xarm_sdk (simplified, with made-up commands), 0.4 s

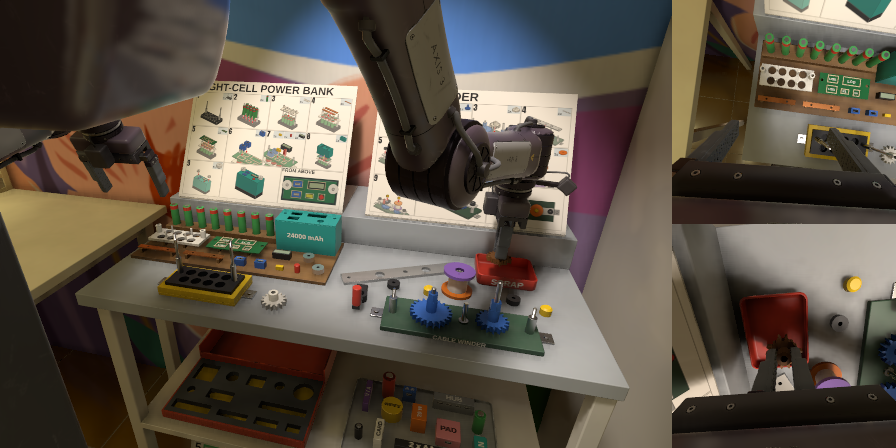R 518 -482 66, 0 0 -100, -100 5 0, 17. L 408 217 184, 34 0 -94, 0 -100 0, 110. Base. Camera -238 -291 457, 89 16 -43, 19 -98 1
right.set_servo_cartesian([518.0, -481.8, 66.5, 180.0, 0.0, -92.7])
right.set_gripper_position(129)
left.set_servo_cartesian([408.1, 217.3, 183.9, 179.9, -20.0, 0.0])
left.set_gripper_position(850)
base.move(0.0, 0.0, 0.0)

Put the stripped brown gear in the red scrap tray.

right.set_servo_cartesian([518.2, -483.5, 34.0, 180.0, 0.0, -92.7])
right.set_gripper_position(0)
left.set_servo_cartesian([408.5, 217.1, 183.9, 179.9, -20.0, 0.0])
